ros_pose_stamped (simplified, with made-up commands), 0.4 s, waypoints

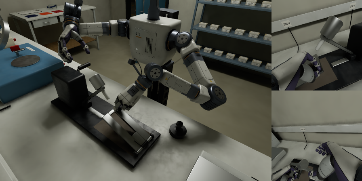R 579 -23 331, 0 71 -70, 100 -1 0, 71, tips 15 4 124, 21 90 126, 4 89 126, -12 90 121, -28 92 108. L 540 157 115, 8 -41 -91, -100 -2 -8, 3, tips 12 -38 123, 22 -46 121, 10 -65 126, -10 -43 56, -22 -42 51. Camera 939 555 625, -64 -49 -60, -62 79 1
right_pose: {position: {x: 0.5787, y: -0.0235, z: 0.3305}, orientation: {x: -0.655, y: -0.650, z: -0.273, w: 0.274}}
right_gripper: {position: 0.0705}
right_thumb: {thumb_x: 0.0148, thumb_y: 0.0041, thumb_z: 0.1242}
right_index: {index_x: 0.0212, index_y: 0.0900, index_z: 0.1258}
right_middle: {middle_x: 0.0037, middle_y: 0.0893, middle_z: 0.1257}
right_ring: {ring_x: -0.0124, ring_y: 0.0897, ring_z: 0.1213}
right_little: {little_x: -0.0277, little_y: 0.0916, little_z: 0.1082}
left_pose: {position: {x: 0.5395, y: 0.1570, z: 0.1146}, orientation: {x: 0.690, y: -0.691, z: 0.177, w: 0.121}}
left_gripper: {position: 0.0026}
left_thumb: {thumb_x: 0.0120, thumb_y: -0.0381, thumb_z: 0.1227}
left_index: {index_x: 0.0216, index_y: -0.0465, index_z: 0.1213}
left_middle: {middle_x: 0.0095, middle_y: -0.0649, middle_z: 0.1261}
left_ring: {ring_x: -0.0099, ring_y: -0.0432, ring_z: 0.0557}
left_little: {little_x: -0.0219, little_y: -0.0418, little_z: 0.0509}

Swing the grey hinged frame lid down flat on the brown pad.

right_pose: {position: {x: 0.5791, y: -0.0216, z: 0.3302}, orientation: {x: -0.655, y: -0.649, z: -0.273, w: 0.273}}
right_gripper: {position: 0.0708}
right_thumb: {thumb_x: 0.0146, thumb_y: 0.0042, thumb_z: 0.1242}
right_index: {index_x: 0.0212, index_y: 0.0898, index_z: 0.1258}
right_middle: {middle_x: 0.0037, middle_y: 0.0892, middle_z: 0.1257}
right_ring: {ring_x: -0.0124, ring_y: 0.0898, ring_z: 0.1213}
right_little: {little_x: -0.0277, little_y: 0.0906, little_z: 0.1082}
left_pose: {position: {x: 0.5424, y: 0.1450, z: 0.0476}, orientation: {x: 0.706, y: -0.705, z: 0.061, w: 0.000}}
left_gripper: {position: 0.0000}
left_thumb: {thumb_x: 0.0202, thumb_y: -0.0727, thumb_z: 0.1047}
left_index: {index_x: 0.0206, index_y: -0.0405, index_z: 0.1193}
left_middle: {middle_x: 0.0048, middle_y: -0.0375, middle_z: 0.1114}
left_ring: {ring_x: -0.0100, ring_y: -0.0434, ring_z: 0.0554}
left_little: {little_x: -0.0215, little_y: -0.0419, little_z: 0.0510}
